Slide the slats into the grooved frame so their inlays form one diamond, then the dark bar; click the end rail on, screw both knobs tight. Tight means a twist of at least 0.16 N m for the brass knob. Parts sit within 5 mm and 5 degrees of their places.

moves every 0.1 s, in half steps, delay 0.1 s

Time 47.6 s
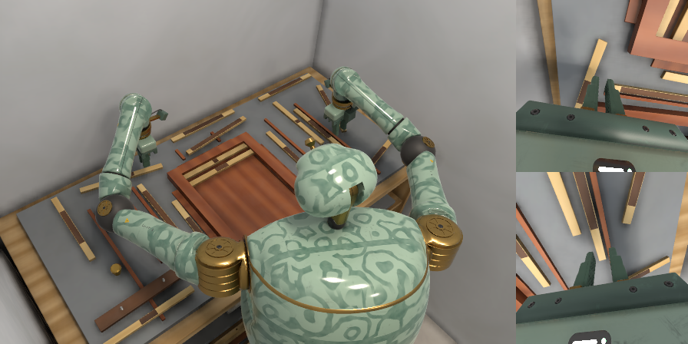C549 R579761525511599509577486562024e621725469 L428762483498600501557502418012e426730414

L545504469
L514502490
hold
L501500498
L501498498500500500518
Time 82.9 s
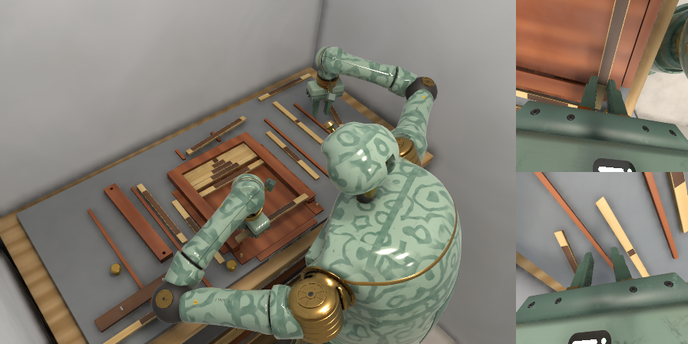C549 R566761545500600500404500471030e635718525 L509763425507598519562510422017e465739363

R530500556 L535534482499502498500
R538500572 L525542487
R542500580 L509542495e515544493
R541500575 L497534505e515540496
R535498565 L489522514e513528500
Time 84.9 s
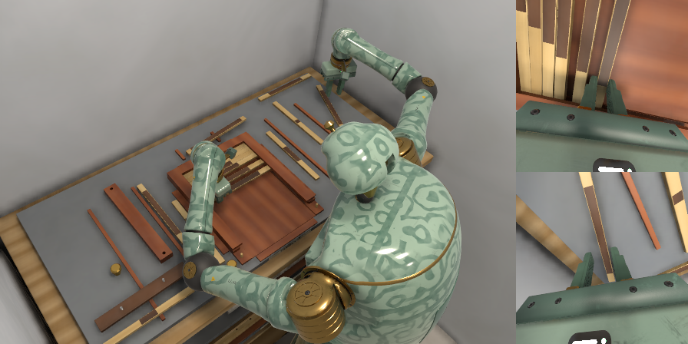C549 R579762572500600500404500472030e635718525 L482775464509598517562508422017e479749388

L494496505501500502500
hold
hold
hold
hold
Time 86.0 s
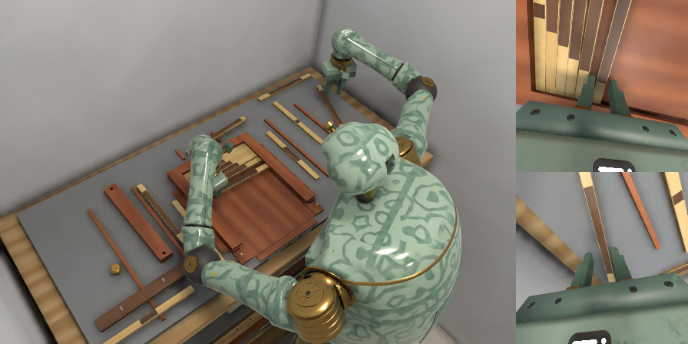C549 R579762571500600500404500472030e634718525 L481771466508598518562509422024e479747390

L485444491497520503500
L476466486495530504500
L472486484495534504500e489472496
L470494486494536505500e489472493
L470498486495536507500e491476495
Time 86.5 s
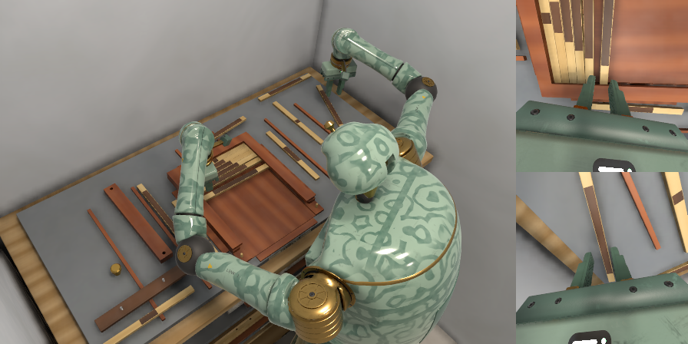C549 R579762571500600500404500472030e635718525 L475761463508599512541508409024e475736391

L470500486494536505500e495484497
L470500486494536505500e496484498
L470500486494536505500e495482497
L470498486495536507500e493482495
L470500486497536505500e495484497
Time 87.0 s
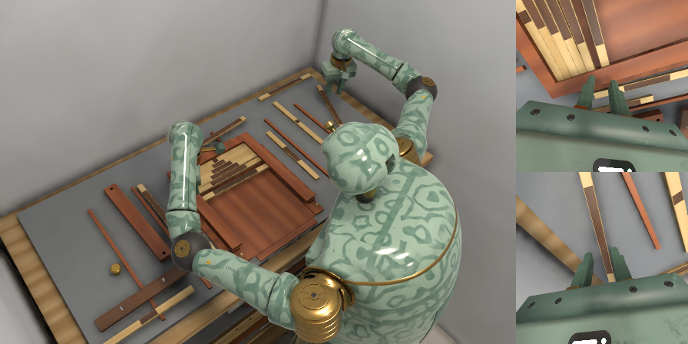C549 R579762571500600500404500472030e634718525 L467761459506600504508504400024e474730390

L470498486495536504500e497488500
L470498486494536505500e498488501
L471500487494536505500e497488500
L469498487495536507500e499490498
L470498486495536507500e499492498
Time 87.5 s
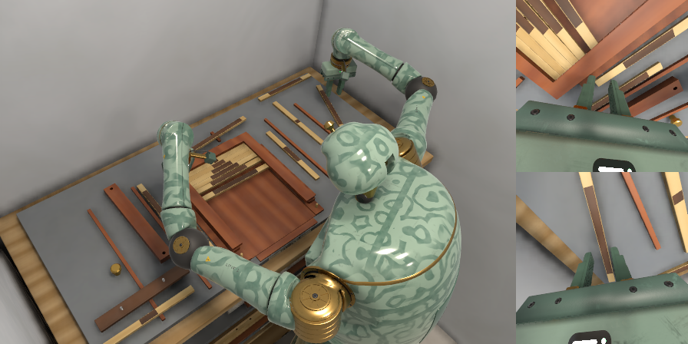C549 R579762571500600500404500472030e634718525 L459761456503600498475499403024e473727389

L470500486494536505500e499492498
L469500487494536505500e499494498
L469500487494536505500e499494498
L470498486495536507500e497492497
L470498486495536507500
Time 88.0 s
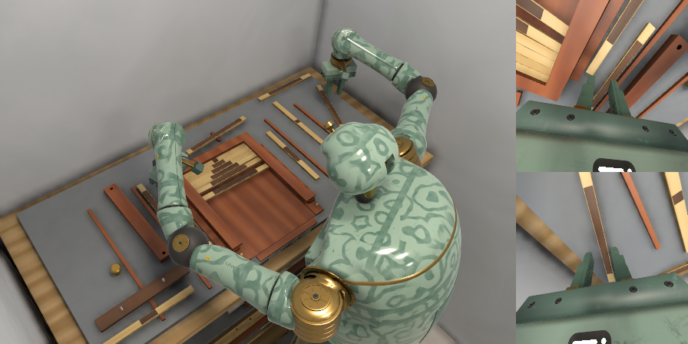C549 R579762571500600500404500472030e634718525 L451761452496600493445492417024e472725389

L469498487495534504500
L470500488495532504500
L478500492497526505500e496496495
L487498493498518504500e493492495
Le496494495
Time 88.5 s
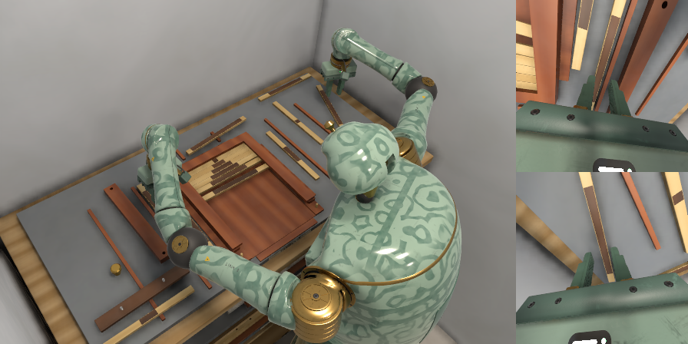C549 R579762571500600500404500472030e634718525 L443761450490599491424486436024e472725389

L499500498500502500500
hold
hold
R500510497
R500522497
R502540496498500501500
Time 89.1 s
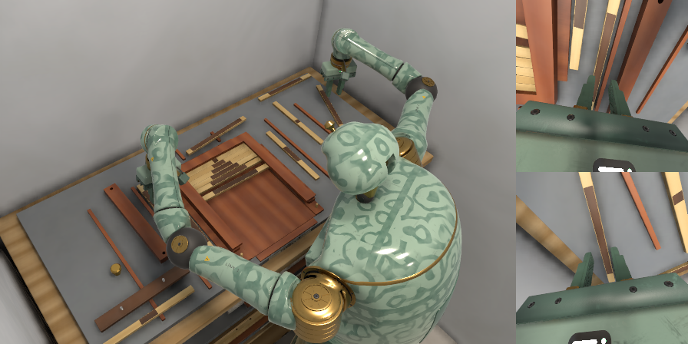C549 R579762571500600500404500472030e635718525 L443761449489599491423486438024e472724388

R502552496
R502552496
R502544499
R502534499
R502524499
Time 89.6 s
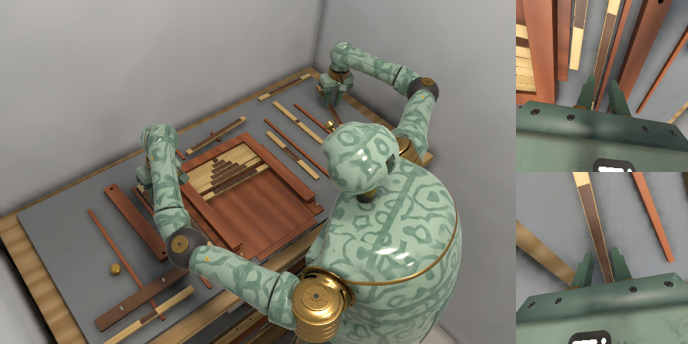C549 R580775571500600500404500472030e636718524 L443761449489599491423486438024e472724388

R502512499
hold
hold
R500500500500500500482
hold
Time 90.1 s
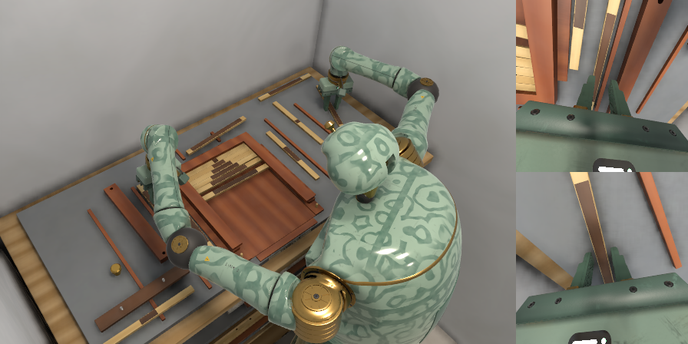C549 R580778571500600500404500472030e636718524 L443761449489599491423486438024e472724388

hold
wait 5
R499498498
R499488498
R500470497
R499442493500502500500
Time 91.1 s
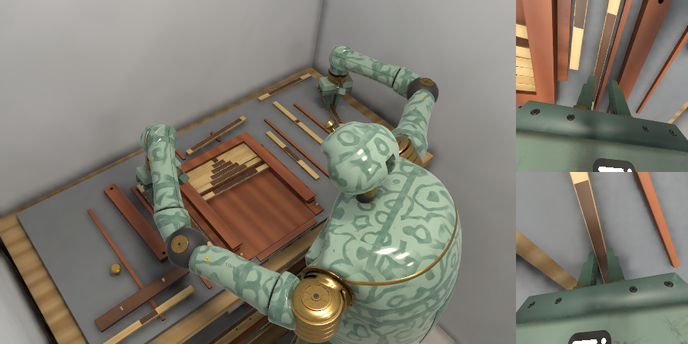C549 R579777571500600500404500472017e636718524 L443761449489599491423486438024e472724388

R495424481500506500500
R481438451500516500500
R467462418499526498500
R459484399499532498500
R457496393497534500500
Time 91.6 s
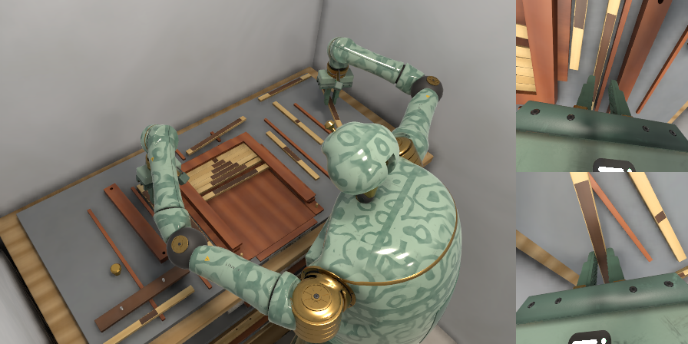C549 R574763558500600500401500486017e638715523 L443761449489599491423486438024e472724388

R456502392498536501500
R456502392498536501500
R454502390498534501500
R456502392497534500500
R456502392497536500500
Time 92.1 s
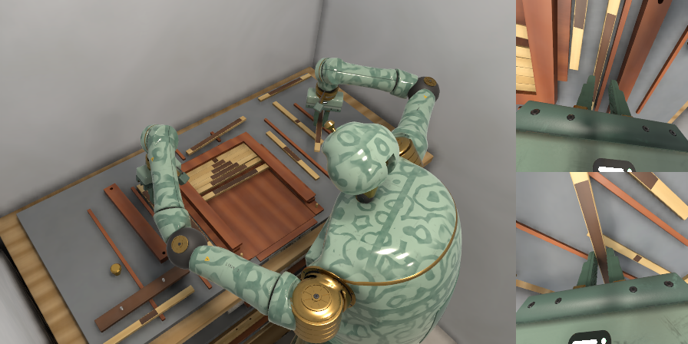C549 R563763530500600501402499518017e636717524 L443761449489599491423486438024e472724388

R454502393498536501500e438534522
R453502391498536501500e425530522
R454502390497534500500
R456502392497534500500
R456502392500534500500
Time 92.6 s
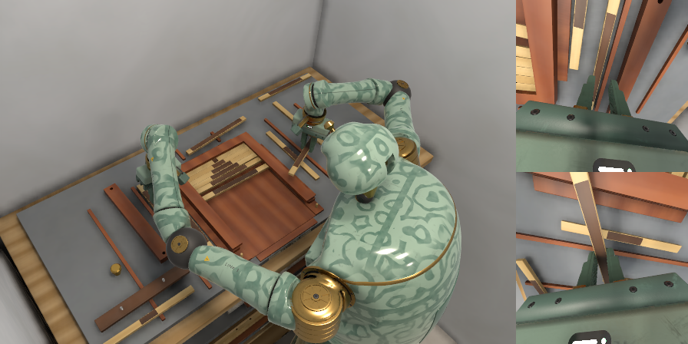C549 R551763502500600500412500548017e618725530 L443761449489599491423486438024e471724388

R454500390500536500500
R456500392497534500500
R459500399497532500500
R464500411498528501500
R473500435498522501500
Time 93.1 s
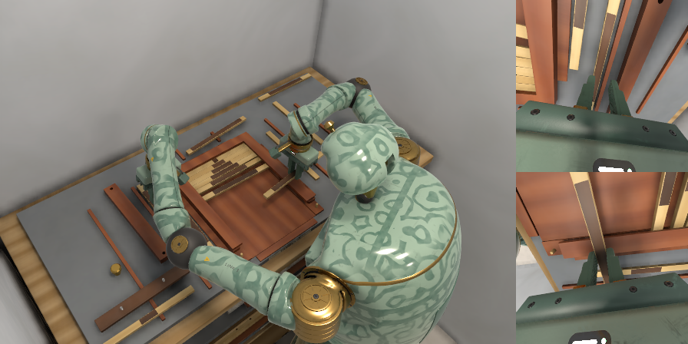C549 R540763475501600501431500573017e587725530 L443761449489599491423486438024e472724388

R483500457498514501500e452500485
R492498478
L502498499
hold
hold
R497502487
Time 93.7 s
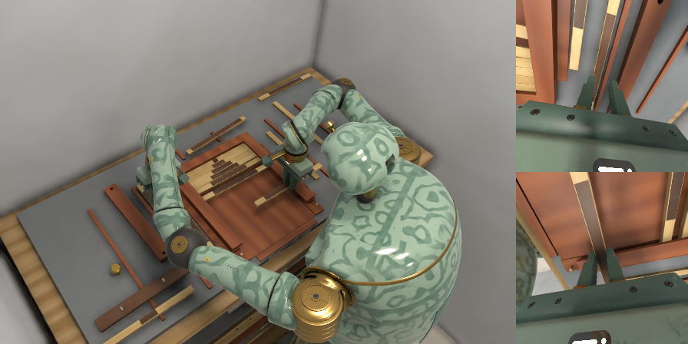C549 R536763467500600500438500578017e575723527 L443761449489599491423486438024e471724388

R494504471
R491506445
R488508422
R483510403497500500500e405504443
R479512396e403510432
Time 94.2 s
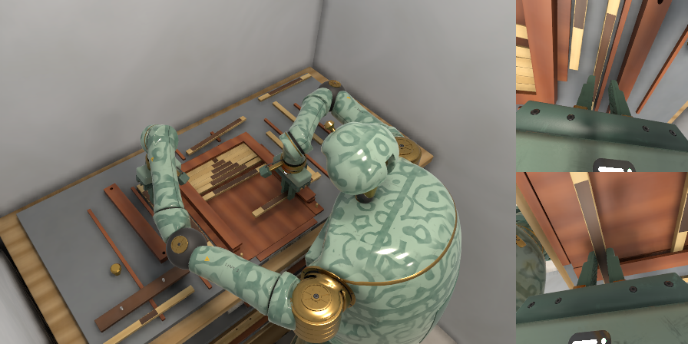C549 R534765457500600501438499578017e564722521 L443761449489599491423486438024e471724388

R483516406e418510430
R486516423e438510440
R494526451e466524461
R498536478e489536483
R496538498e506538498
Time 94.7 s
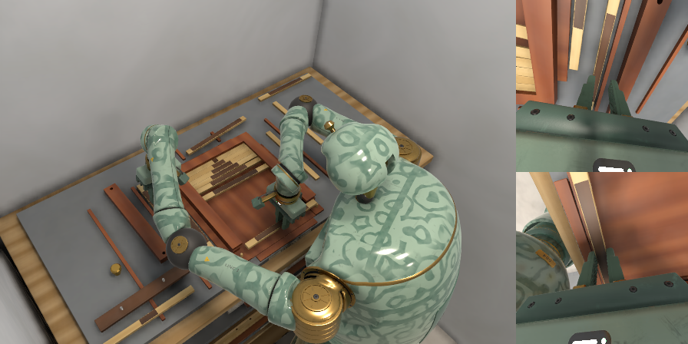C549 R530770435500600500438500578017e545725506 L443761449489599491423486438024e471724388

R492530509e511534504
R487516519
R482506525
R474504534
R469504541
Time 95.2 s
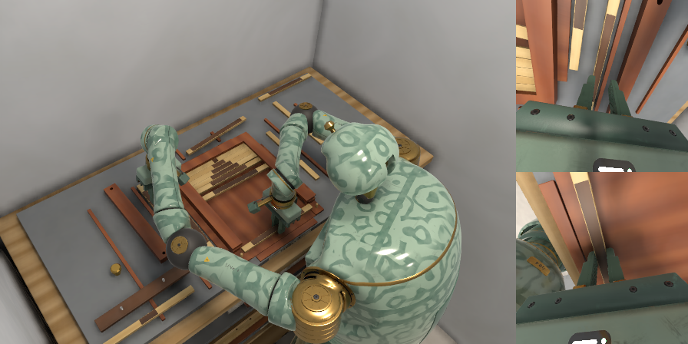C549 R528776437500600499438501578017e547732507 L443761449489599491423486438024e471724388

R457502555
R448500566e531512522
R444500571501500502500e529516520 L500498500
R443500572e525512515
R443498572e520508512
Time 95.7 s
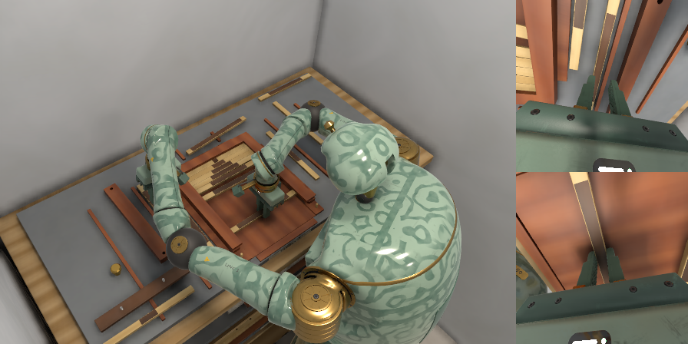C549 R516776452501600499437501578017e554734513 L443761449489599491423486438024e471724388

R446498573e513508507
R448496569e508506504
R451496563e503504500
R462496549e499504498
R476498530501500502510
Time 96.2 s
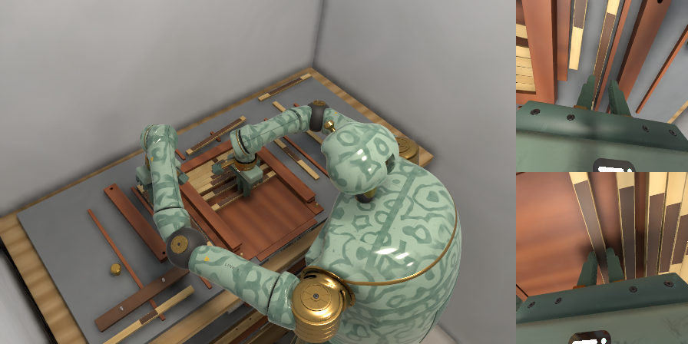C549 R502776470500600499437501578017e558736515 L443761449489599491423486438024e472724388

R489498514501500502504
hold
hold
R500496500
R502486499
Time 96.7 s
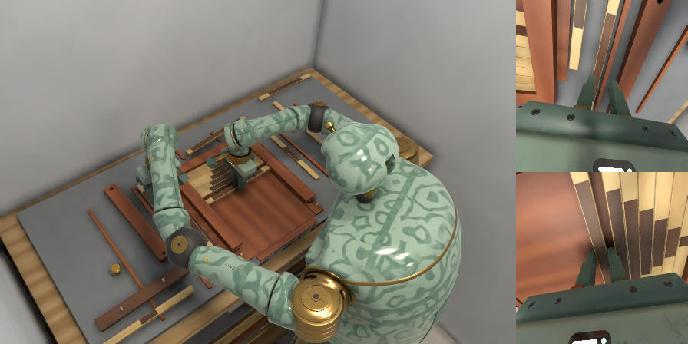C549 R498776475500600500437500578021e557737515 L443761449489599491423486438024e471724388

R502472499500500500509
R500448503
R497432515
R488442549500498500500
R479464582500496500500
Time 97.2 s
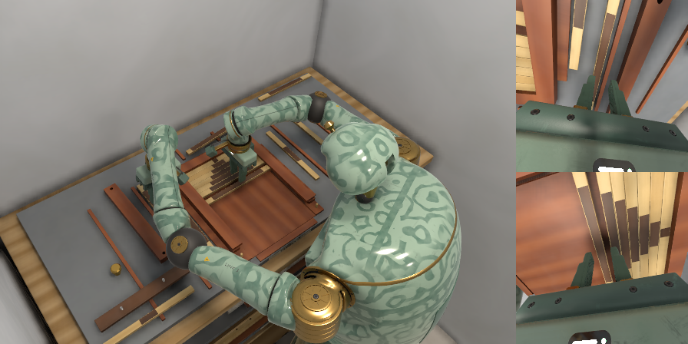C549 R498764477500600500437500578030e557729516 L443761449489599491423486438024e471724388

R473484600500494500500e511504507
R471492604500494500500e504512502
R471496604502496499500e500510497
R472496605503496500500e492506494
R471496604501494502500
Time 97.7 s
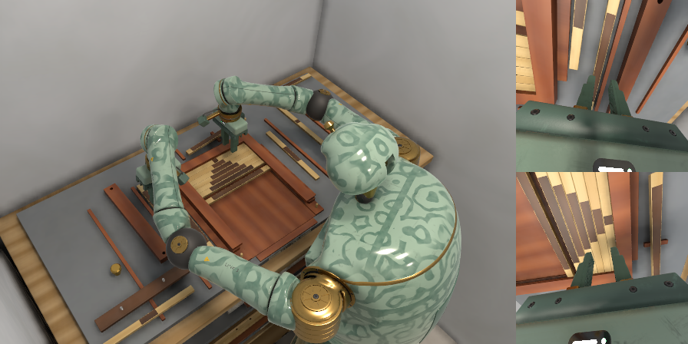C549 R491761501501600499434501575030e558727517 L443761449489599491423486438024e471724388

R471498604501494502500
R473498597
R479498585504496502500
R484498559
R491500536503498500500
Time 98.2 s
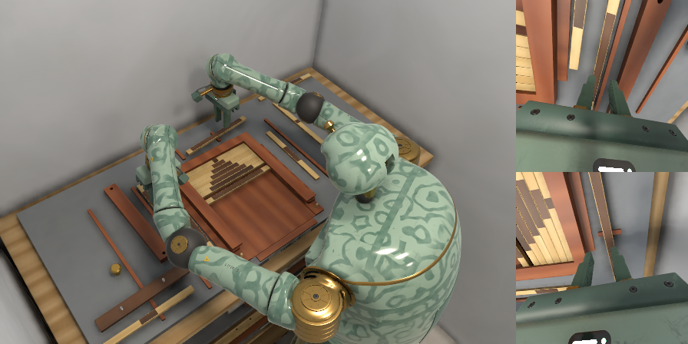C549 R484760527500600499431501572030e551726512 L443761449489599491423486438024e471724388

R495500517
hold
hold
hold
hold
hold
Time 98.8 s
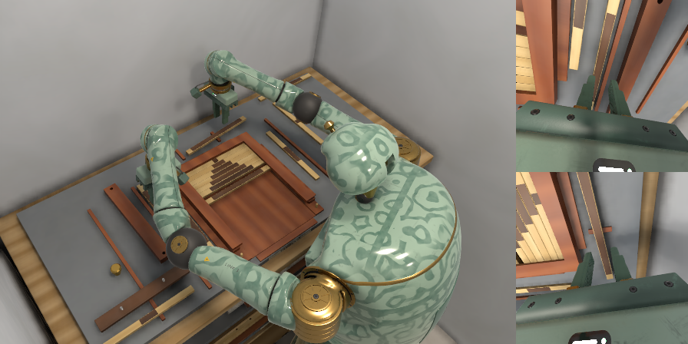C549 R482760532500600500430500572030e549724510 L443761449489599491423486438024e471724388

R502498499
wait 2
R502508499
R502520496
R502536496
R502548496
R503548497
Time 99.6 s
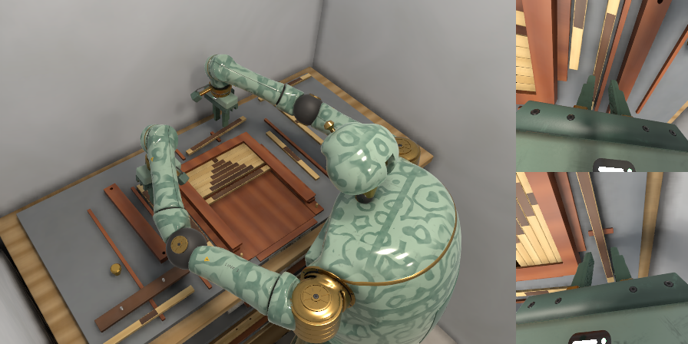C549 R482763532500600500430500572030e550727510 L443761449489599491423486438024e471724388

R502542499
R502532499
R502522499
R502512499
hold
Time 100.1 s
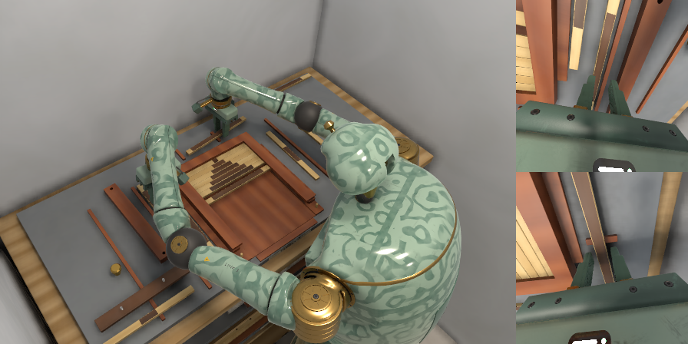C549 R482774531500600500430500572030e551733510 L443761449489599491423486438024e471724388

hold
R500498500501500502482
hold
hold
R502498499
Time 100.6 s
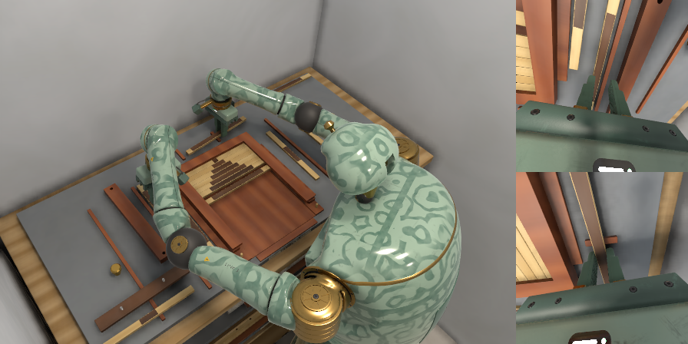C549 R482775531500600501430499572017e551734510 L443761449489599491423486438024e471724388

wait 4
R502496499
R502486499
R502470499
R505444496
R511426488
R531436462
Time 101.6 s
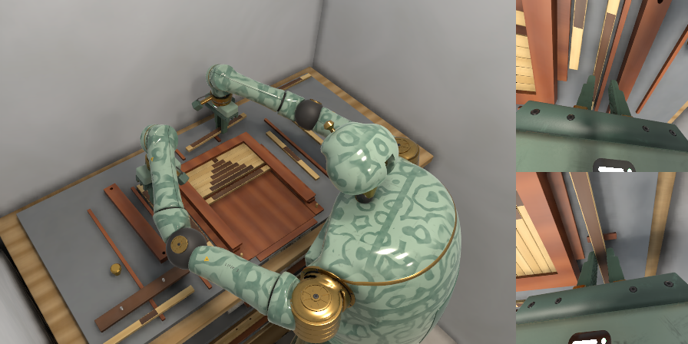C549 R483771531500600501430499572017e551731511 L443761449489599491423486438024e471724388

R552460434500502500500e562490548
R570486418497504500500e574492553
R576500412496504498500e568494542
R576506410496504495500
R576506410497504497500
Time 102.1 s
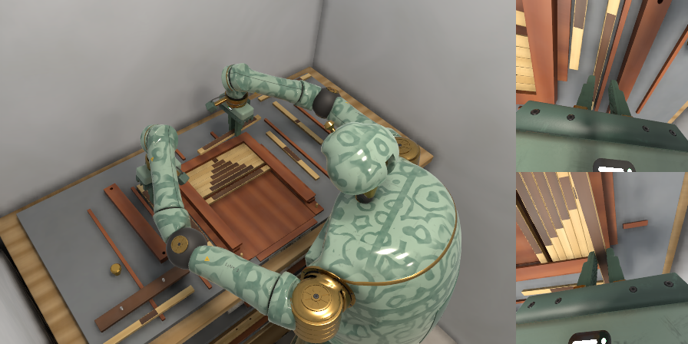C549 R496760515498600501432498573017e566728522 L443761449489599491423486438024e471724388

R574506411497504497500
R574506411496504498500
R573506412496504498500e527496511
R573504412499504498500e519496508
R574506411499504498500
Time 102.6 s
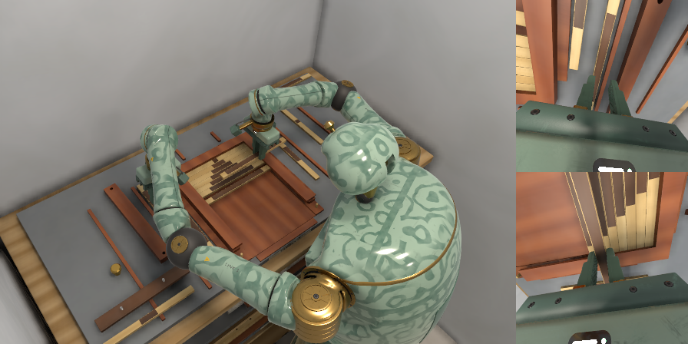C549 R513762494499600500435499576017e577726527 L443761449489599491423486438024e471724388

R573504412499504498500
R568504419
R560504428499502498500
R544504446499502498500
R528502464e486502496
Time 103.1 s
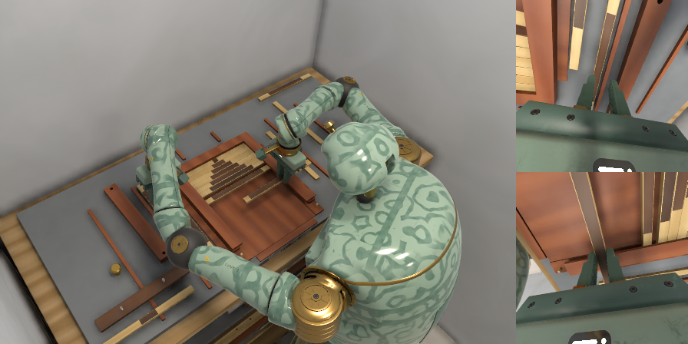C549 R532763473499600501437499578017e577722527 L443761449489599491423486438024e472724388

R513500481
hold
hold
hold
R500500487 L502510499
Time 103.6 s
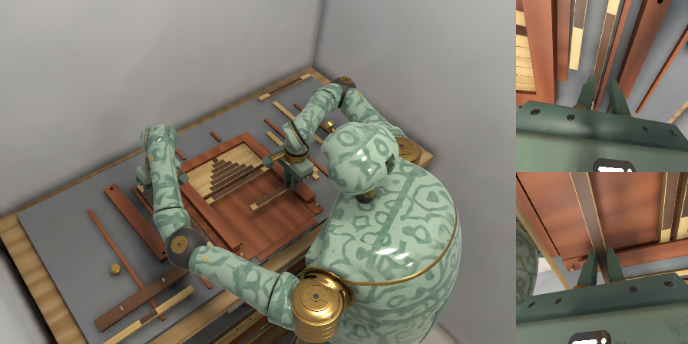C549 R537763467500600500438500578017e575722527 L443761449489599491423486438024e471724388

R497504471 L503524497
R494506443 L502542496
R493510418497500500500 L501552494
R491512404e408502444 L501550494502502499500
R492512401e407506434 L502538496
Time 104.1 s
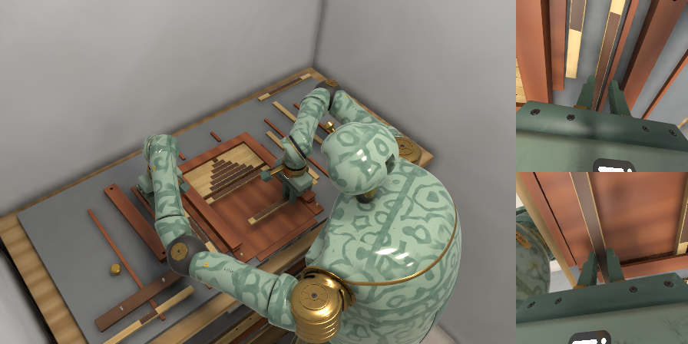C549 R535765453500600500438500578017e564721522 L443771448490599491423486438024e472730387

R494518420 L502526499
R496526444 L502518499
R500536472 L503512500
R499538493
R492530509 L505504503
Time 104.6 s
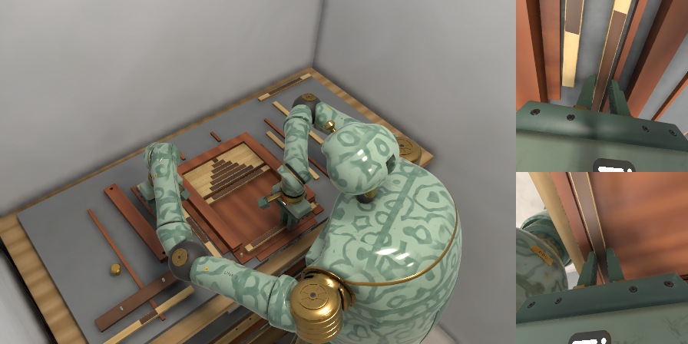C549 R534772438500600499438501578017e548725509 L443776448490599492422487438024e472734386

R485518520 L508504506
R480506526 L512504508
R477500532e520512515 L513504510
R467500542
R460500553
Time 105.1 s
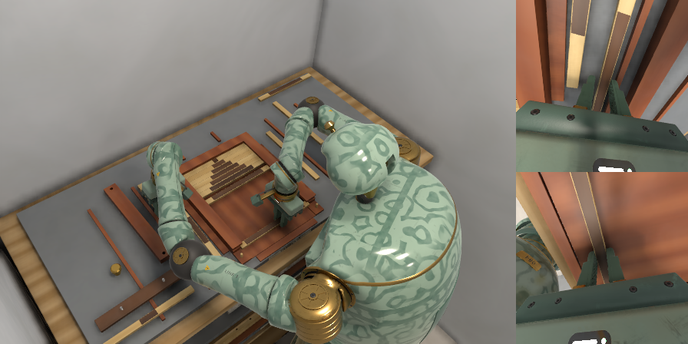C549 R530776443500600499437501578017e552730512 L444776449489599491423486438024e473734387

R451498563 L501502502503500497500
R448498569e530510517 L503500500506500495500
R444496571e524512514 L502502499510500490500
R444496571e519508510 L502502499511500486500
R446496570e513504507 L500502500508500488500
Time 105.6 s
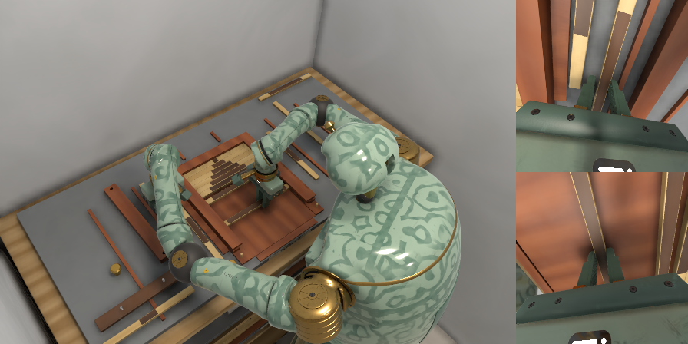C549 R516775461501600499438501578017e560733517 L445777450495600497422494438024e472735386

R451496566e507504502 L502502499506500492489
R462496549e503504500 L503500500
R475496533503500500510
R490496516503500500504
R498498504 L502500499500500500495
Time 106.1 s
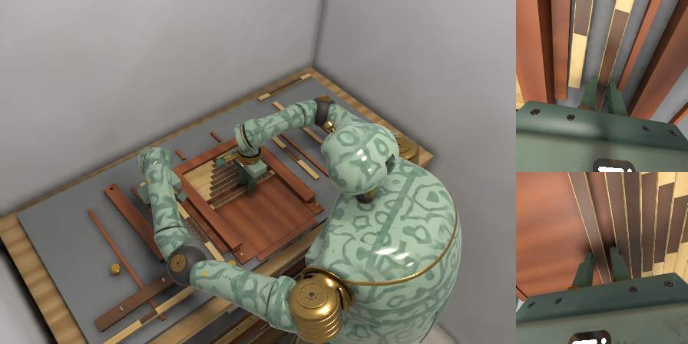C549 R506775474501600499438501578028e562734518 L445778450500600501422501438017e472736384

R500500500
R500498497 L502498499
R500486497 L502488499
R502472499500498500508 L502472499
R504448505 L504446499500498500500
R507432518 L510430497500494500500
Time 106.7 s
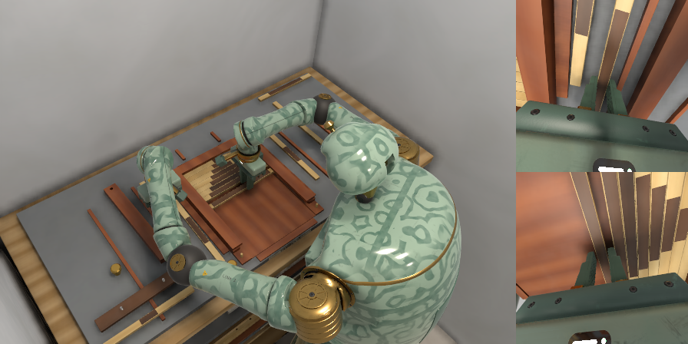C549 R505772474500600500437501578029e561732519 L445775450500600501422501438017e471735384

R515442550501502502500 L525436490500482500500
R521468583503502503500e552488529 L540456483500470500500
R527486602503500503500e564508531 L549478481499464498500
R526496608504500502500 L552492478499462498500
R525500606504500502500 L552500478499462498500
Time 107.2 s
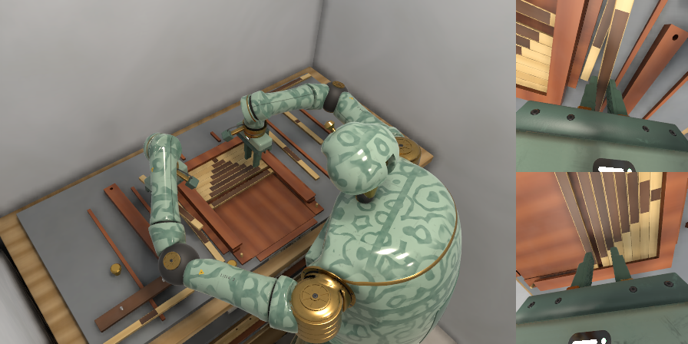C549 R509761490499600501437499578030e571725525 L453762447499600501435500424017e467727379

R525500606504500502500 L551502477500464500500
R528498607505500503500 L552502478502464499500
R528498607505500503500e547514510 L552502478500462497500
R525500606504500502500 L552500478499462498500
R525500606504500502500 L552500478499462498500
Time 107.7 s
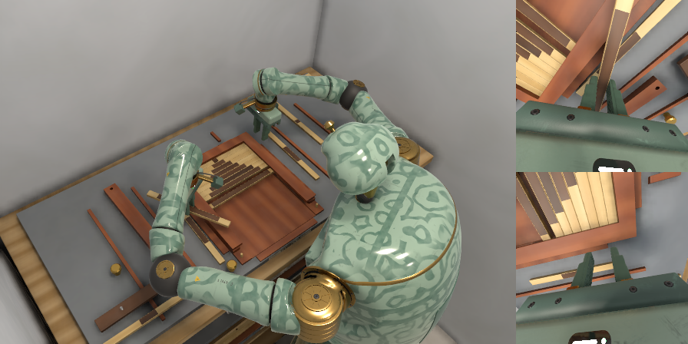C549 R515761516496600503438495578030e586727529 L465762442499600501461501408017e464723371

R525498606505500503500 L552502478500462500500
R525498606505502503500 L552502478500464500500
R525498606505502503500 L552502478499464498500
R526500608505500503500 L552500478500462497500
R526498608505500503500e495512497 L552500478502462499500
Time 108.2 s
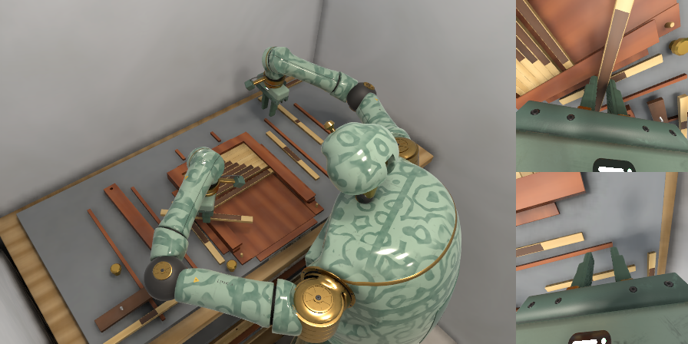C549 R521761545494600506438492578030e593729530 L478763436499600500494500400017e463718366

R525498606505500503500 L550500480500464500500
R522500606505500503500 L550502480499464498500
R521498604505500503500 L552500481499464498500
R520498597507502502500 L552500478500464500500
R520498584507502502500 L552500478500464500500e502484506
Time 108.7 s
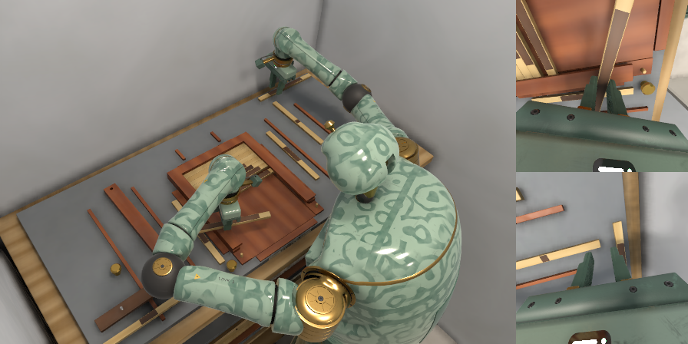C549 R528761574492599509438488577030e588730529 L492763431500600500528500404017e463712365

R514498561 L549500478502464499500
R505498537504500502500 L548500479500464497500
R500498518 L539500484499472498500
L525500490500482500500
L512498496500492500500
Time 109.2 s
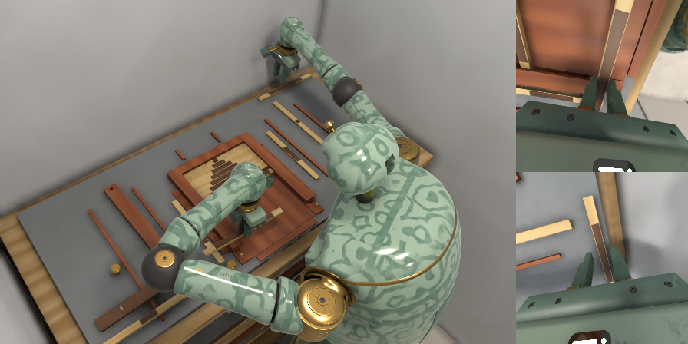C549 R532761591490599511439485577030e580724528 L505764425500600500559500419017e464707367

L503498497
hold
hold
R500508497 L511500504
R499520498 L526502510
